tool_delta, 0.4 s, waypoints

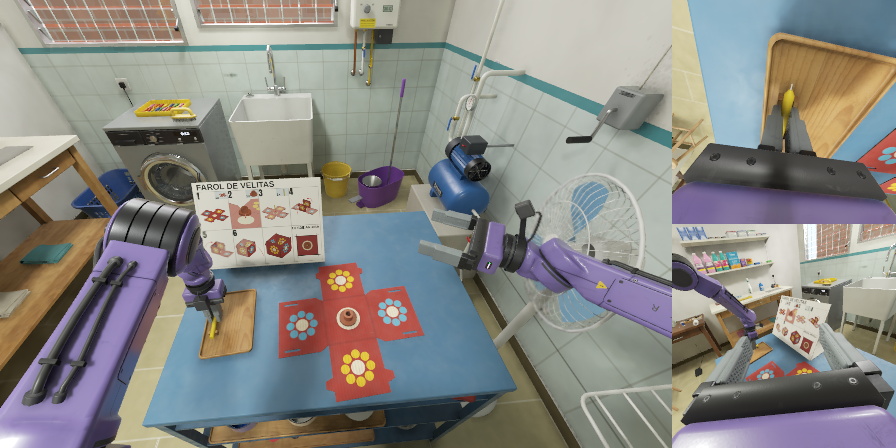R 195 365 380, -87 7 48, 48 -2 88, 94. L -354 714 383, 3 99 -17, 99 0 16, 11. Base. Camera 1518, 0 67 74, 100 0 0

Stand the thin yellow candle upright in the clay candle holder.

R493501500498499500456 L499500492500500500497 B500500500
